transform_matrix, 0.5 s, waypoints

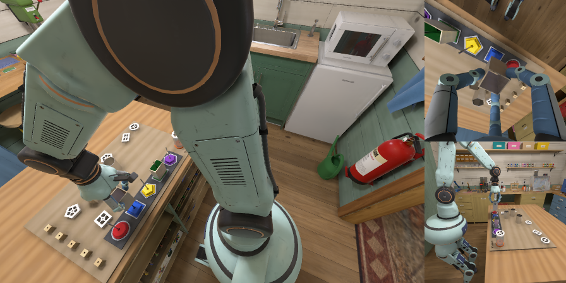R 342 93 167, 0 0 -100, 2 100 0, 44, tips 0 -29 146, 27 15 146, -26 15 146. Base. Camera 2 141 669, 24 -57 -78, -92 -39 0
matrix: -1.000 0.018 -0.004 0.342 0.018 1.000 -0.001 0.093 0.004 -0.001 -1.000 0.167; gripper: 0.044; thumb: 0.000 -0.029 0.146; index: 0.027 0.015 0.146; middle: -0.026 0.015 0.146
base: 0.000 0.000 0.000

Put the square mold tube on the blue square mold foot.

matrix: -1.000 0.013 0.001 0.342 0.013 1.000 -0.002 0.093 -0.001 -0.002 -1.000 0.113; gripper: 0.030; thumb: 0.000 -0.024 0.144; index: 0.016 0.010 0.142; middle: -0.016 0.012 0.143
